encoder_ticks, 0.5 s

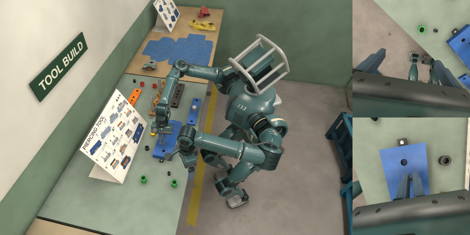R joints 109 16 -111 79 -67 64 -7, 536 -4 63, 11 24 -96, 90 -43 0, 8. L joints 134 40 -120 80 -58 97 -147, 493 268 226, 0 0 -100, 0 -100 0, 110. Torso joints 305. Base. Camera 679 772 1122, -19 -65 -74, -95 30 -2
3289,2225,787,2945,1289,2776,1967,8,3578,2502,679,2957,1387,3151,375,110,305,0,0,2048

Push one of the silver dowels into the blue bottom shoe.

3274,2219,781,2939,1283,2771,1963,0,3576,2500,679,2953,1387,3151,373,110,305,0,0,2048
